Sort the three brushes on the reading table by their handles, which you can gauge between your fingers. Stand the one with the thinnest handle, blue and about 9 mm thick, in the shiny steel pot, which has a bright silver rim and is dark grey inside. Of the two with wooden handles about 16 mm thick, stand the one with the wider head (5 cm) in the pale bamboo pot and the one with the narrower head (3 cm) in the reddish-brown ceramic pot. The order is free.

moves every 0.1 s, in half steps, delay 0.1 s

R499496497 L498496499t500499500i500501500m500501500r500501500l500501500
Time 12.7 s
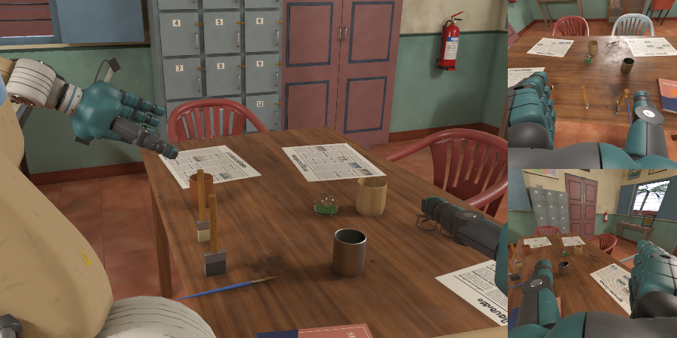C521 R575564369523508597597495477156t500404681i543593684m514593684r486593684l457593684e479549290 L442574487578552536541504409156t500597680i543407683m514407683r486407683l457407683e311515467

L498496499503502503500t500494500i500506500m500506500r500506500l500506500
L500498500510508508500t500488500i500512500m500512500r500512500l500512500
L501500503517514512500t500488500i500512500m500512500r500512500l500512500
L503502505522516516500t500490500i500511500m500511500r500511500l500511500
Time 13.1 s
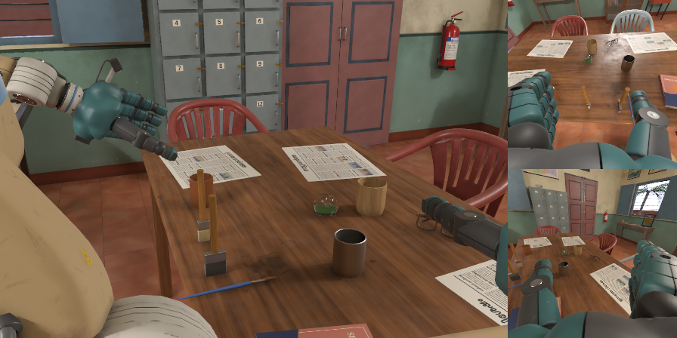C521 R576564369523508597597495477156t500404681i543593684m514593684r486593684l457593684e480549290 L442574487577553536535512407143t500587681i543418684m514418684r486418684l457418684e312514470

L503502505526518517500t500490499i500511500m500511500r500511500l500511500
L503502503526520517500t500490500i500511500m500511500r500511500l500511500
L503502505523520518500t500490500i500511500m500511500r500511500l500511500
L504502506523520518500t500490500i500511500m500511500r500511500l500511500
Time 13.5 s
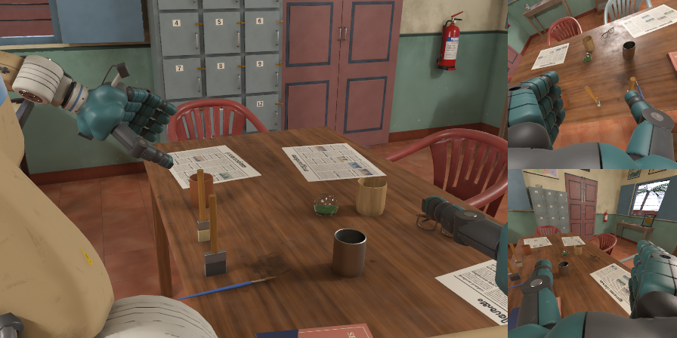C521 R576564369523508597597495477156t500404681i543593684m514593684r486593684l457593684e479549290 L443576489574557535518533407119t500576681i543431684m514431684r486431684l457431684e315514474

L504502506525522519500t500490500i500511500m500511500r500511500l500511500
L503502505525522519500t500490500i500511500m500511500r500511500l500511500
L503502503523522518500t500490500i500511500m500511500r500511500l500511500
L505500504524522517500t500490500i500511500m500511500r500511500l500511500
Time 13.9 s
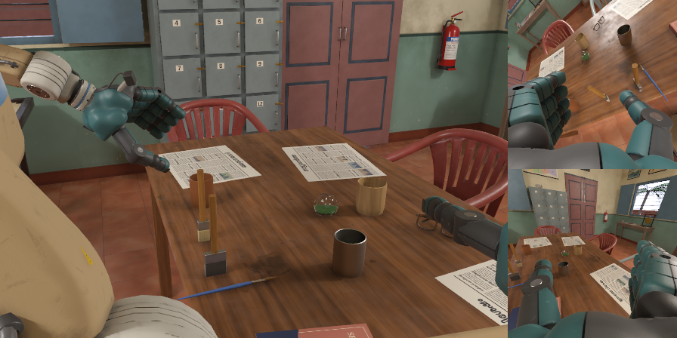C521 R576564369523508597597495477156t500404681i543593684m514593684r486593684l457593684e479549290 L445577490572561534496551414096t500566681i543444684m514444684r486444684l457444684e318513478

L503500505522522516500t500490500i500512500m500512500r500512500l500512500
L503502505521522518500t500490500i500512500m500512500r500512500l500512500
L504502506523524518500t500490500i500512500m500512500r500512500l500512500
L505502504524524517500t500489500i500513500m500513500r500513500l500513500
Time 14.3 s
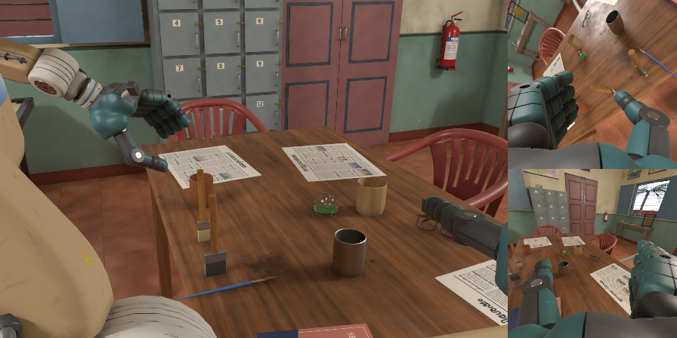C521 R576564369523508597597495477156t500404681i543593684m514593684r486593684l457593684e479549290 L446578492569565532475563427071t500555681i543458684m514458684r486458684l457458684e321512481

L503502503522524516500t500489499i500506499m500506499r500506499l500506499
L503500503521524518500t500489499i500506499m500506499r500506499l500506499
L503500505521524518500t500488500i500504500m500504500r500504500l500504500
L503502505521524518500t500488500
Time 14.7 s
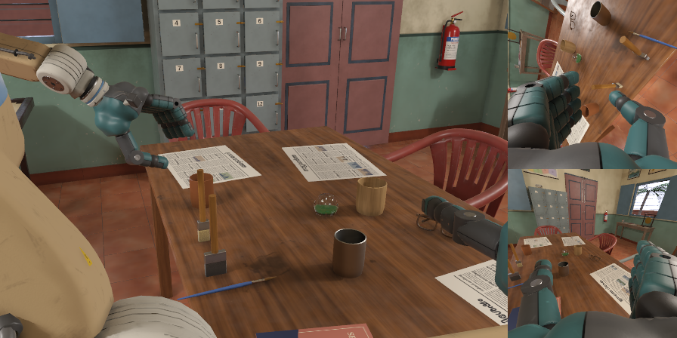C521 R576564369523508597597495477156t500404681i543593684m514593684r486593684l457593684e479549290 L447580493566568531454569445051t500544680i543467683m514467683r486467683l457467683e324512484

L504502506522524516500t500497499
L505500504522526516500t500490498i500505499m500505499r500505499l500505499
L503500503520526515500t500496500i500501500m500501500r500501500l500501500
L503502505520526517500t500494499i500502499m500502499r500502499l500502499
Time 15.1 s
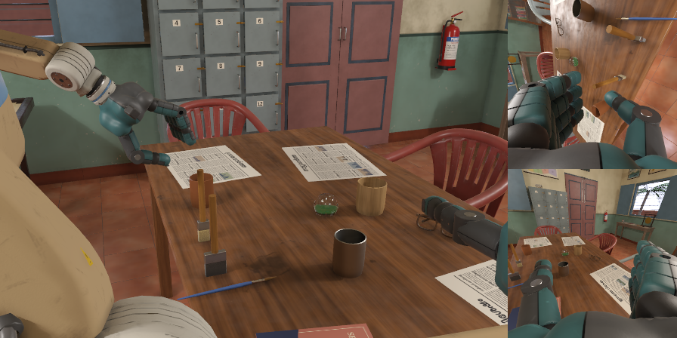C521 R576564369523508597597495477156t500404681i543593684m514593684r486593684l457593684e479549290 L448581494563572529436570467039t500535680i543470683m514470683r486470683l457470683e327513486

L503502505520526517500t500499500i500498500m500498500r500498500l500498500
L504500506520526515500
L503500505520528515500t500500501
L503502503520528515500
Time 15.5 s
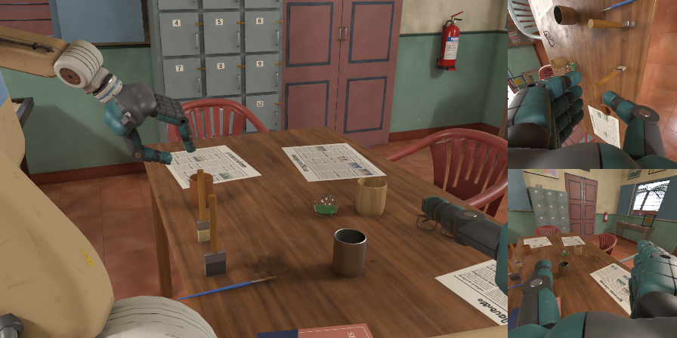C521 R576564369523508597597495477156t500404681i543593684m514593684r486593684l457593684e479549290 L450582496560575528424564492039t500534680i543469683m514469683r486469683l457469683e330513488

L503502503520528515500
L503502505518526517500
L504500506518528517500
L504500506518528515500
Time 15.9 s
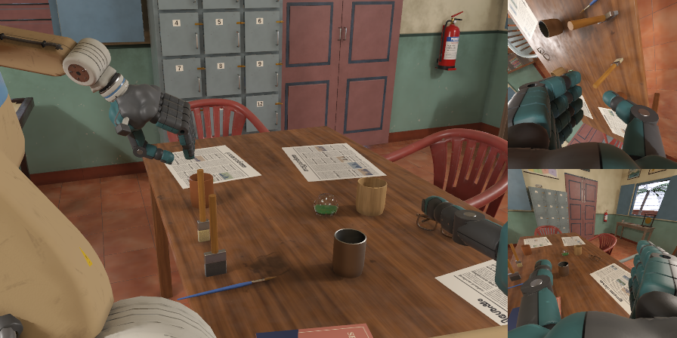C521 R576564369523508597597495477156t500404681i543593684m514593684r486593684l457593684e479549290 L451584497556578526417553518039t500534680i543469683m514469683r486469683l457469683e333515489

L505500504518528515500
L503502503518528515500
L503502503516530514500
L503502505516530514500
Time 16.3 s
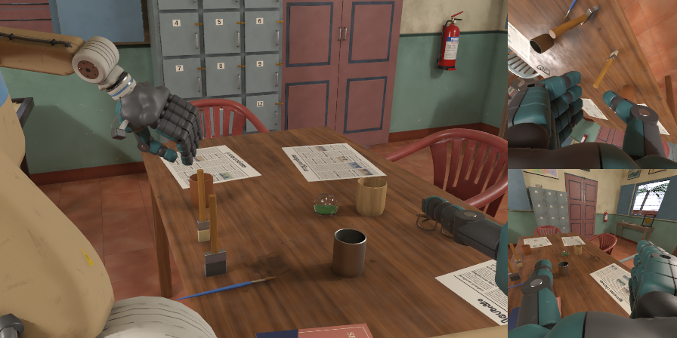C521 R576564369523508597597495477156t500404681i543593684m514593684r486593684l457593684e479549290 L452585498553581524419540543039t500534680i543469683m514469683r486469683l457469683e335518490

L504500506516530514500
L505502504516530514500
L503502503516530514500
L503500505514530513500
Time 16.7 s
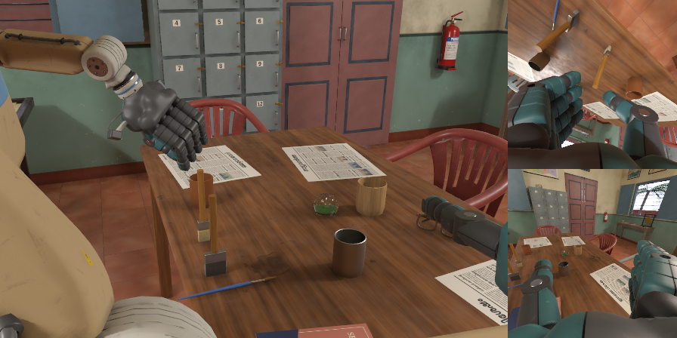C521 R576564369523508597597495477156t500404681i543593684m514593684r486593684l457593684e479549290 L453587500550584523428525565039t500534680i543469683m514469683r486469683l457469683e338520490

L503500505513526513500
L503500503512520508500
L500498500507512504500
L498496499503506503500
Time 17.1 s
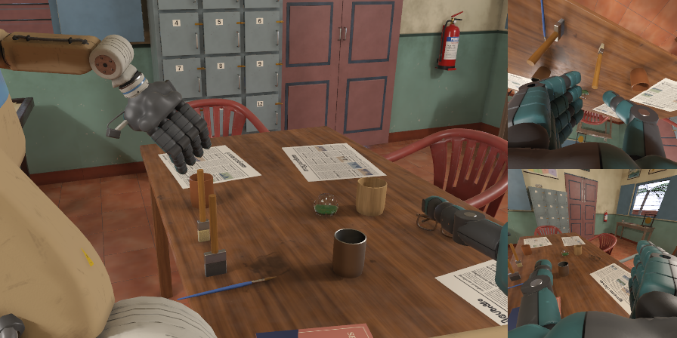C521 R576564369523508597597495477156t500404681i543593684m514593684r486593684l457593684e479549290 L454588501547586521438515577039t500534680i543469683m514469683r486469683l457469683e341522491

hold
L499496497
hold
hold
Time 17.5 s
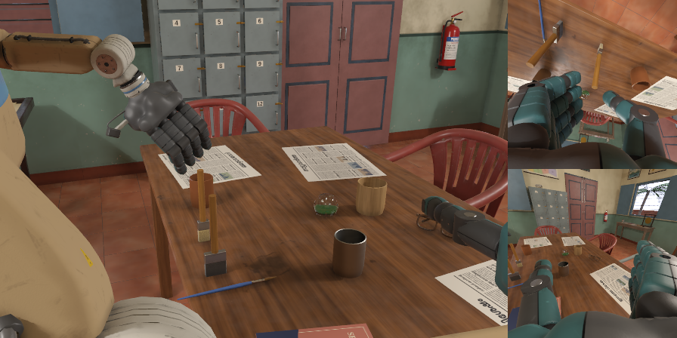C521 R576564369523508597597495477156t500404681i543593684m514593684r486593684l457593684e479549290 L454587501546586521439514578039t500534680i543469683m514469683r486469683l457469683e341522491

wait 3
L495494496
L495492496
hold
hold
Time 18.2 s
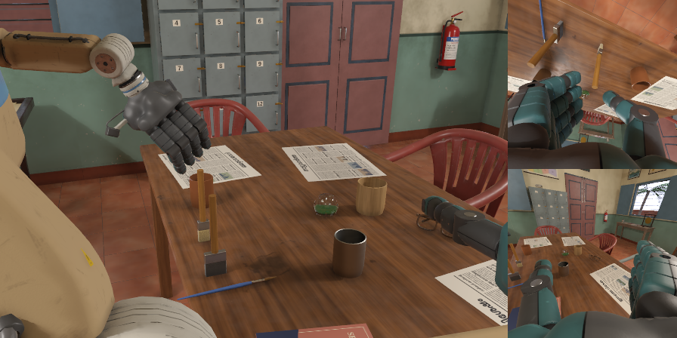C521 R576564369523508597597495477156t500404681i543593684m514593684r486593684l457593684e479549290 L454587501546586521439514578039t500534680i543469683m514469683r486469683l457469683e341521491

L507516504
L516538510
L523556512501500498500
L527560513
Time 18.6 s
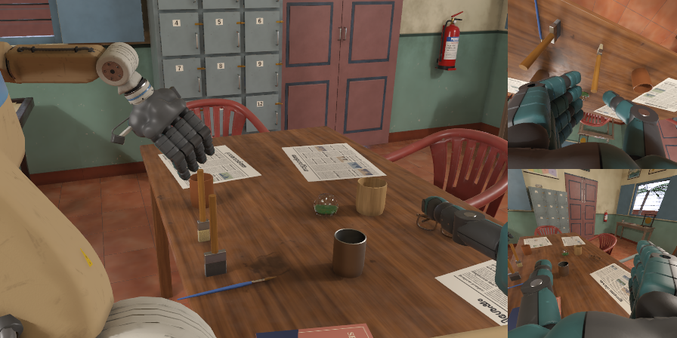C521 R576564369523508597597495477156t500404681i543593684m514593684r486593684l457593684e479549290 L457595503547586521439514578039t500534680i543469683m514469683r486469683l457469683e344534484

L522552510
L515536505
L508518503
hold
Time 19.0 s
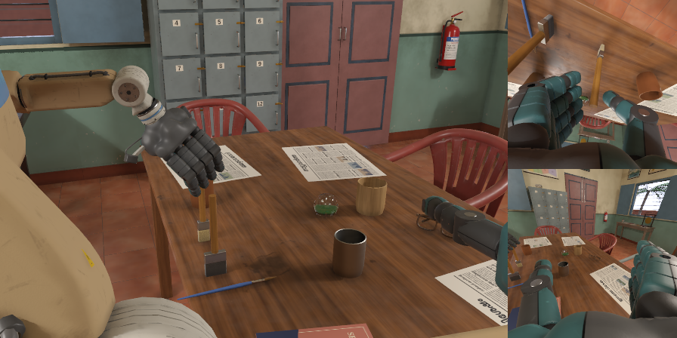C521 R576564369523508597597495477156t500404681i543593684m514593684r486593684l457593684e479549289 L461605505547586521439514578039t500534680i543469683m514469683r486469683l457469683e348545477

L498498499
hold
hold
hold
Lt500495500i500504500m500504500r500504500l500504500
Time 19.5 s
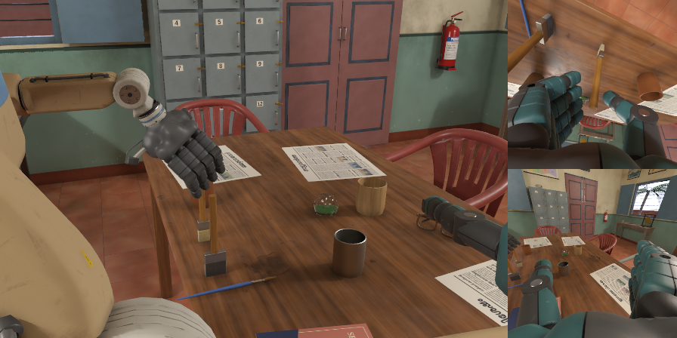C521 R576564369523508597597495477156t500404681i543593684m514593684r486593684l457593684e479549289 L462605505547586521439514578039t500534680i543469683m514469683r486469683l457469683e348545477

R496496499 L500496500
Lt500495500i500504500m500504500r500504500l500504500
L500496500t500495500i500504500m500504500r500504500l500504500
Lt500495500i500504500m500504500r500504500l500504500
Lt500495500i500504500m500504500r500504500l500504500
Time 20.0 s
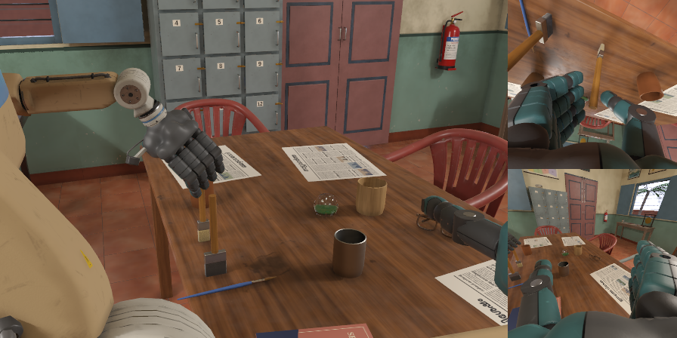C521 R575564369523508597597495477156t500404681i543593684m514593684r486593684l457593684e479549289 L462605505547586521439514578029t500529680i543474683m514474683r486474683l457474683e349545477

Lt500495500i500504500m500504500r500504500l500504500
Lt500495500i500504500m500504500r500504500l500504500
Lt500495500i500504500m500504500r500504500l500504500
Lt500495500i500504500m500504500r500504500l500504500
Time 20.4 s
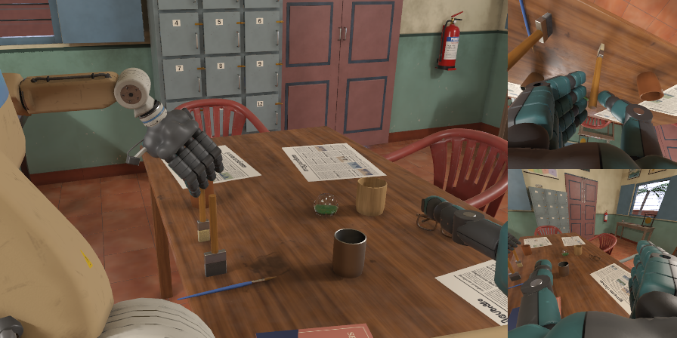C521 R575564369523508597597495477156t500404681i543593684m514593684r486593684l457593684e479549289 L462605505547586521439514578019t500523680i543479683m514479683r486479683l457479683e349545477

Lt500495500i500504500m500504500r500504500l500504500
Lt500495500i500504500m500504500r500504500l500504500
Lt500495500i500504500m500504500r500504500l500504500
Lt500499500i500504500m500499500r500504500l500504500
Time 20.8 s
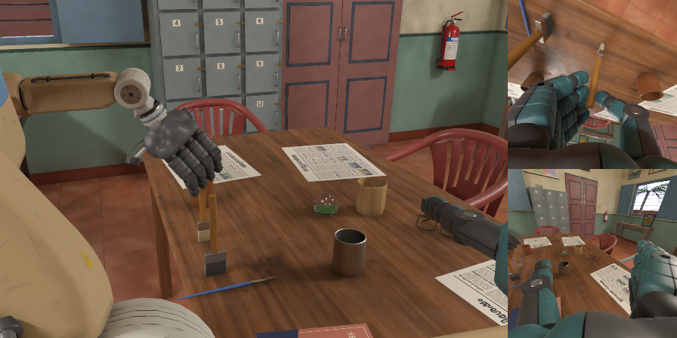C521 R575564369523508597597495477156t500404681i543593684m514593684r486593684l457593684e479549290 L462605505547586521439514578010t500519681i543483683m514483683r486483683l457483683e349545477

Li500504500r500504500l500504500
Lt500500499i500505500r500505500l500505500
hold
Li500505500r500505500l500505500
Li500505500r500505500l500505500
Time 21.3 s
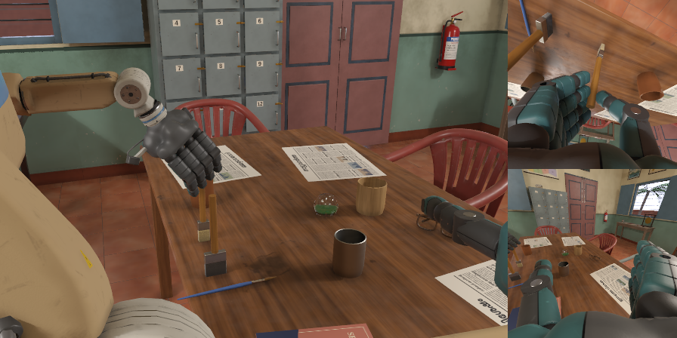C521 R575564369523508597597495477156t500404681i543593684m514593684r486593684l457593684e479549290 L462605505547586521439514578008t500521681i543486684m514486684r486486684l457486684e349545477

Lt500499500i500505500r500505500l500505500
Li500506500r500506500l500506500
Lt500498499i500501499m500501499r500501499l500501499
Lt500494498i500502499m500502499r500502499l500502499
Lt500490496i500503498m500503498r500503498l500503498
Lt500489496i500504499r500504499l500504499
L499492497m500504499
L498482499t500491497i500504499r500504499l500504499
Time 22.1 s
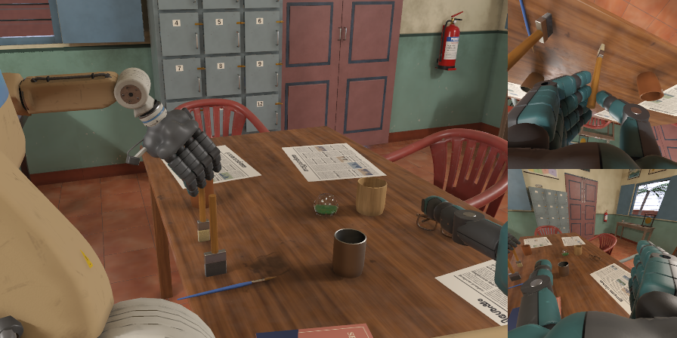C521 R575564369523508597597495477156t500404681i543593684m514593684r486593684l457593684e479549290 L462605505547586521439514578006t500520680i543488684m514488684r486488684l457488684e349545477

L498462499m500504498
L497440501
L497418508
L496404518
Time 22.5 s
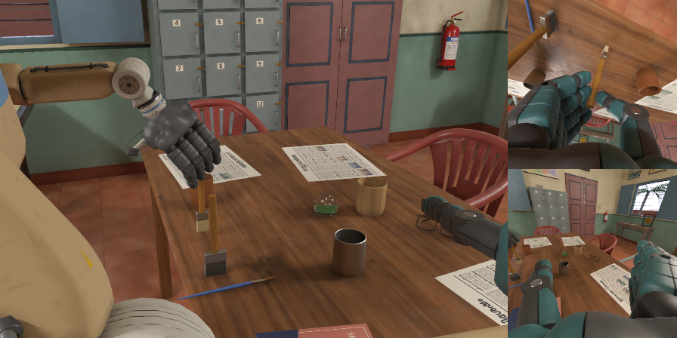C521 R575564369523508597597495477156t500404681i543593684m514593684r486593684l457593684e479549289 L462595506547586522439514578006t500519680i543488684m514487684r486488684l457488684e348534486

L494404536
L491424564
L489448587
L487474599
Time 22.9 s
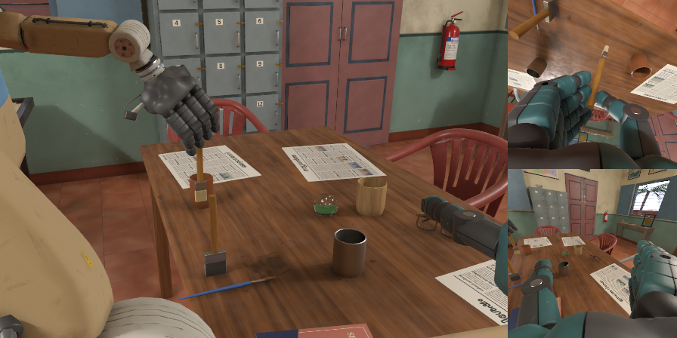C521 R575564369523508597597495477156t500404681i543593684m514593684r486593684l457593684e479549290 L461578517547586522439514578006t500519680i543488684m514488684r486488684l457488684e348504502

L485490607
L484496609
L485498607
L486498603
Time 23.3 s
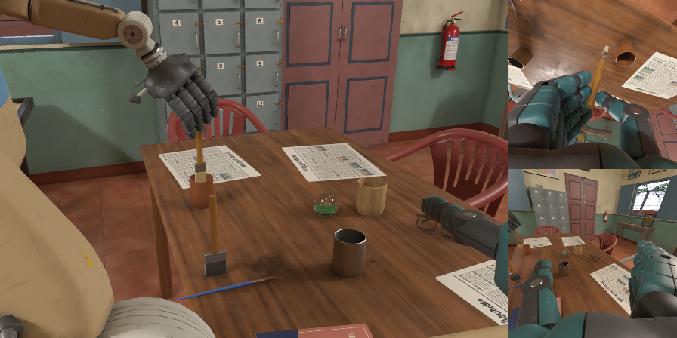C521 R575564369523508597597495477156t500404681i543593684m514593684r486593684l457593684e479549289 L458577543547586521439515578006t500519680i543488684m514488684r486488684l457488684e350498504

L486498592
L488498572
L492498544
L495496520
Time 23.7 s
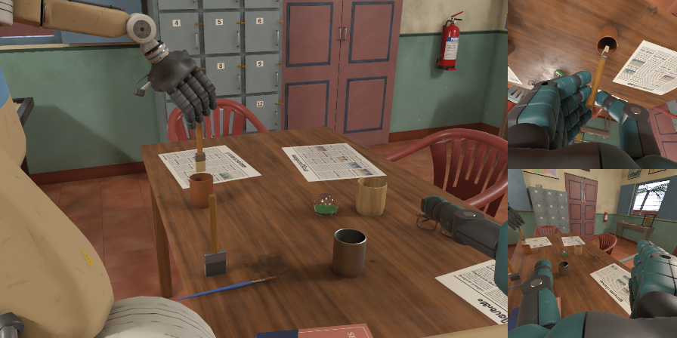C521 R575564370523508597597495477156t500404681i543593684m514593684r486593684l457593684e479549289 L456578559547586520439515578006t500519680i543488684m514488684r486488684l457488684e355503504

L496496505
hold
hold
L497494497502498501500
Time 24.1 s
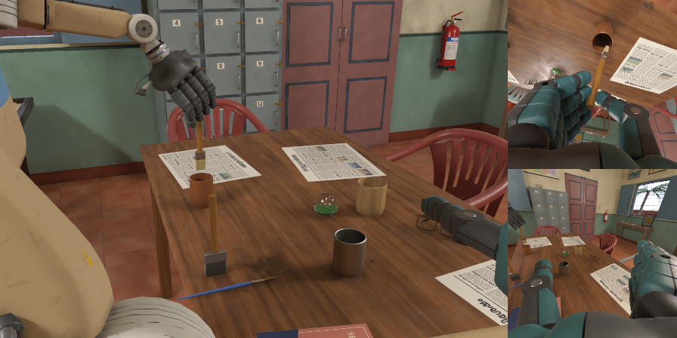C521 R575564369523508597597495477156t500404681i543593684m514593684r486593684l457593684e479549289 L456578561547586521439514578006t500519680i543488684m514488684r486488684l457488684e355504504

hold
hold
L492498499492502497500
L489504502487502494500
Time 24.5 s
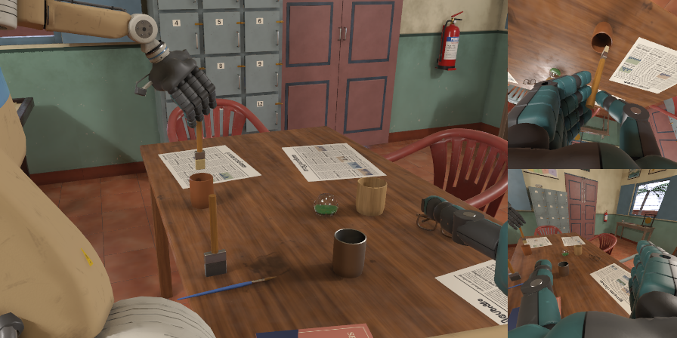C521 R575564369523508597597495477156t500404681i543593684m514593684r486593684l457593684e479549289 L455578561547586520439516577006t500519680i543488684m514488684r486488684l457488684e355504504

L488526504488500492500
L489548502489500494500
L494562498
L499564497
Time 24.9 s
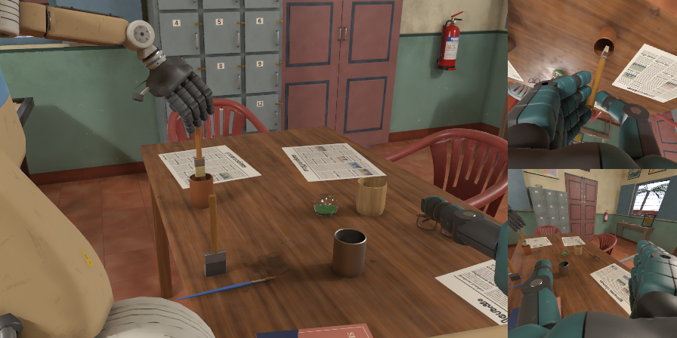C521 R575564369523508597597495477156t500404681i543593684m514593684r486593684l457593684e479549289 L454586562551585513440524576006t500519680i543488684m514488684r486488684l457488684e357513502

L497564495
L497558497
L497544497
L497526497
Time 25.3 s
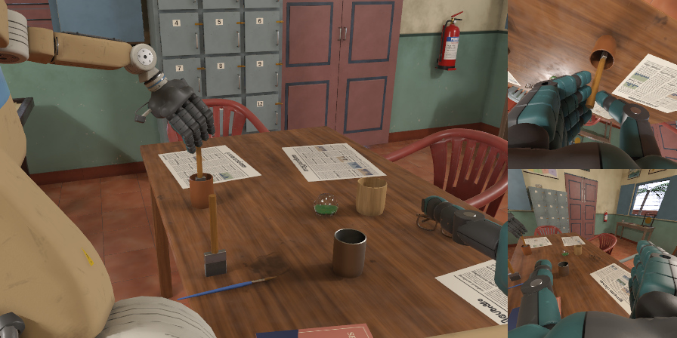C521 R575564369523508597597495477156t500404681i543593684m514593684r486593684l457593684e479549289 L454600562551585512440525576006t500519680i543488684m514488684r486488684l457488684e361524499

L497510497
hold
L498496499
hold
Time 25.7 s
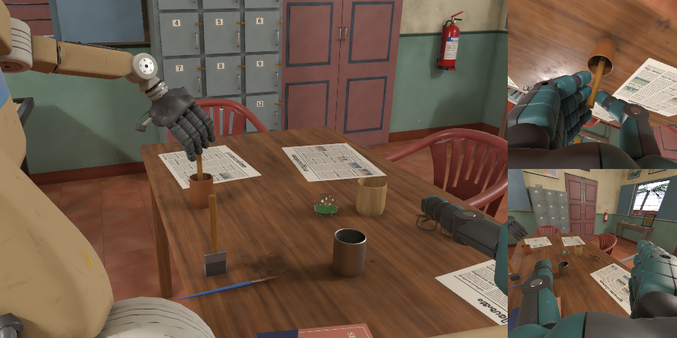C521 R575564369523508597597495477156t500404681i543593684m514593684r486593684l457593684e479549289 L454603562551585513440524576006t500519680i543488684m514488684r486488684l457488684e362525498

hold
hold
Lt500496499i500502499m500503499r500502499l500502499
Lt500501500i500499500m500499500r500499500l500499500
L497494497
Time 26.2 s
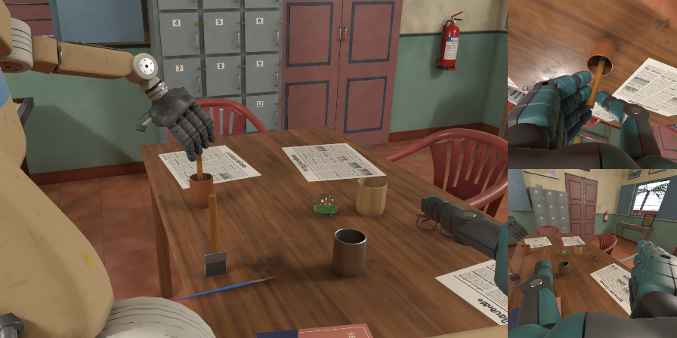C521 R575564369523508597597495477156t500404681i543593684m514593684r486593684l457593684e479549289 L454604562551585513440524576006t500520680i543487684m514487684r486487684l457487684e362525498

Lt500502500i500498500m500498500r500498500l500498500
Lt500502500i500498500m500498500r500498500l500498500
Lt500503500i500497500m500497500r500497500l500497500
Lt500508500i500490500m500489500r500490500l500490500
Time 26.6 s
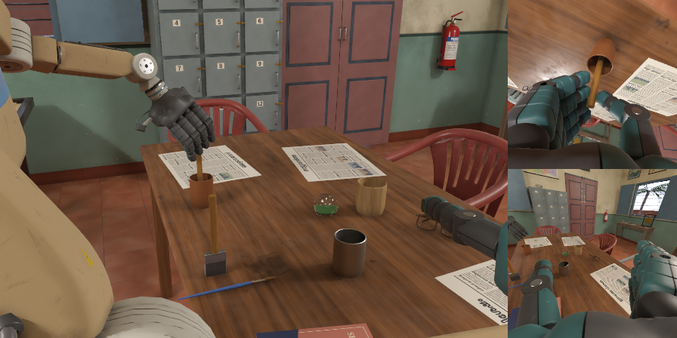C521 R575564369523508597597495477156t500404681i543593684m514593684r486593684l457593684e479549289 L454604562551585513440524576011t500522681i543485684m514485684r486485684l457485684e362525498

Lt500513500i500485500m500485500r500485500l500485500
Li500487499m500487499r500487499l500487499
Lt500507499
Lt500503500
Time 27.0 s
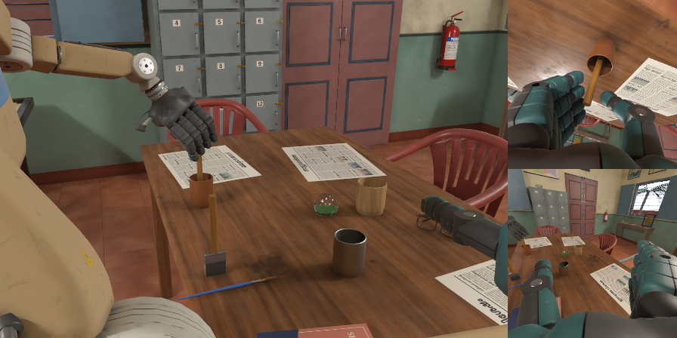C521 R575564369523508597597495477156t500404681i543593684m514593684r486593684l457593684e479549289 L454603562551585513440524576036t500532681i543471684m514471684r486471684l457471684e362525498

hold
Lt500501500
hold
L497494495
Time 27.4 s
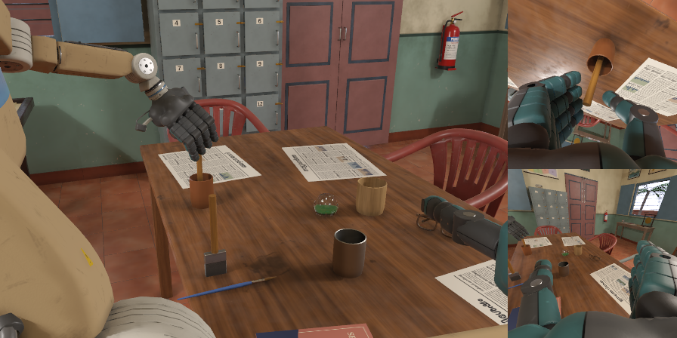C521 R575564369523508597597495477156t500404681i543593684m514593684r486593684l457593684e479549289 L454603562551585513440524576039t500534680i543469683m514469683r486469683l457469683e362525498

hold
L499494497
hold
hold
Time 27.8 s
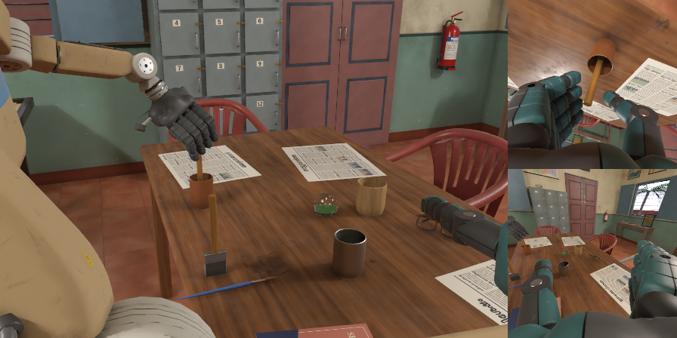C521 R575564369523508597597495477156t500404681i543593684m514593684r486593684l457593684e479549289 L454603562551585513440524576040t500534680i543469683m514469683r486469683l457469683e362525498

hold
L487472494
L476446490
L469424479502506501500
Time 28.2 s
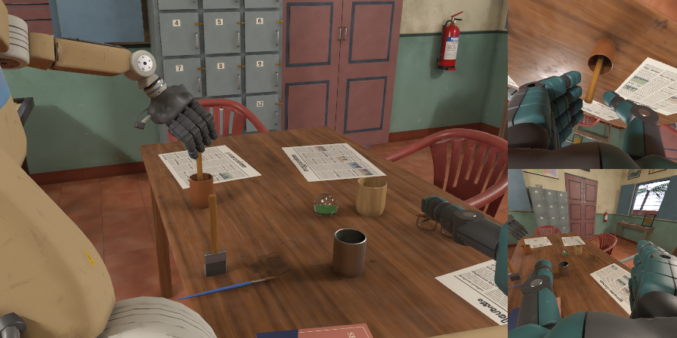C521 R576564370523508597597495477156t500404681i543593684m514593684r486593684l457593684e479549289 L452598562551585513440524576040t500534680i543469683m514469683r486469683l457469683e357520499

L472418465501514503500
L488438449502524507500
L504466438501532509500
L514482433501536509500
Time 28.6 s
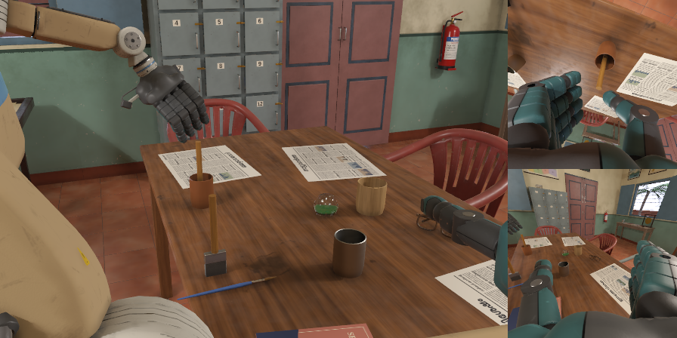C521 R575564369523508597597495477156t500404681i543593684m514593684r486593684l457593684e479549289 L449586552548587507452520585040t500534680i543469683m514469683r486469683l457469683e351505502

L516486434502538507500
L516484434502538507500
L514484435502536507500
L514484435501536504500
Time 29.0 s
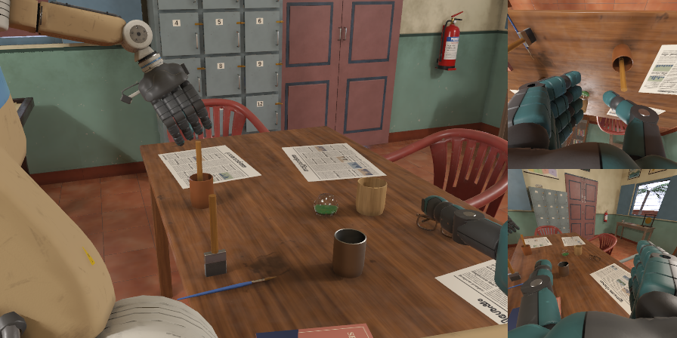C521 R575564370523508597597495477156t500404681i543593684m514593684r486593684l457593684e479549289 L453584536543590494479516596040t500534680i543469683m514469683r486469683l457469683e352504503

L514486433499538504500
L514488435499538502500
L516486436499538502500
L514488435499536502500
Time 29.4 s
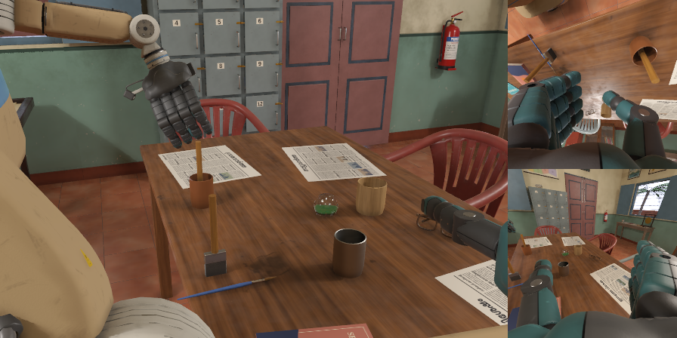C521 R575564369523508597597495477156t500404681i543593684m514593684r486593684l457593684e479549289 L457582522538591482507516598040t500534680i543469683m514469683r486469683l457469683e355508503

L514486433498536499500
L514486435499536497500
L516486436499536497500
L514488435497536497500
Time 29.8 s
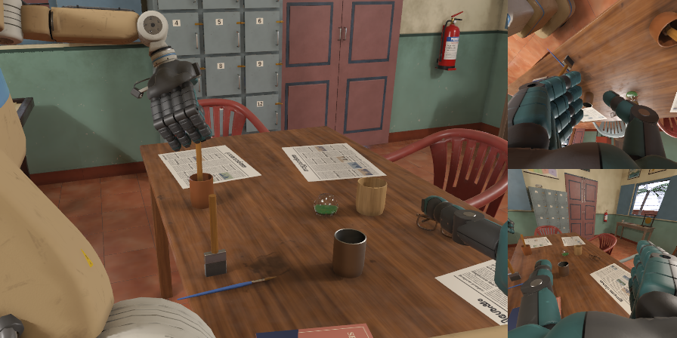C521 R575564369523508597597495477156t500404681i543593684m514593684r486593684l457593684e479549289 L461580508533590472534516593040t500534680i543469683m514469683r486469683l457469683e359513502

L514488435495536496500
L516492436496536494500
L516496436496536494500
L514500435494536492500
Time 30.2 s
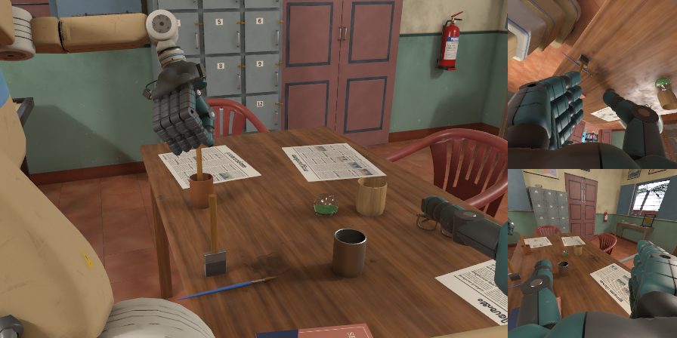C521 R575564369523508597597495477156t500404681i543593684m514593684r486593684l457593684e479549289 L464579496528588462556517581040t500534680i543469683m514469683r486469683l457469683e365522500

L514506435494536492500
L514512435494536492500
L515514437495532490500
L514514448494526492500
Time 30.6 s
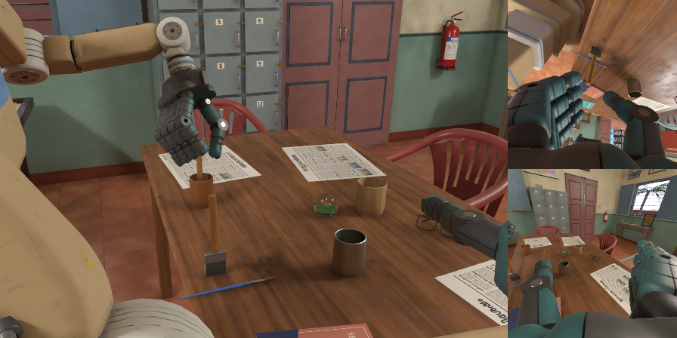C521 R576564369523508597597495477156t500404681i543593684m514593684r486593684l457593684e479549289 L468582480522584451578515561040t500534680i543469683m514469683r486469683l457469683e372534495

L509510461496520494500
L503504478497512495500
L499500489
hold
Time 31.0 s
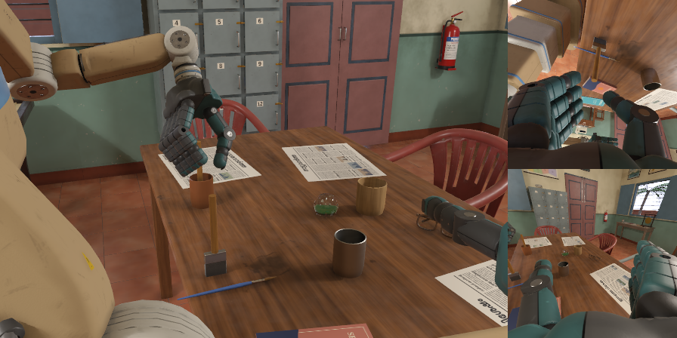C521 R576564369523508597597495477156t500404681i543593684m514593684r486593684l457593684e479549289 L469584477520583448583514554040t500534680i543469683m514469683r486469683l457469683e375539492

hold
hold
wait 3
Re509504505 Le512508502
Re508510503 Le513512505
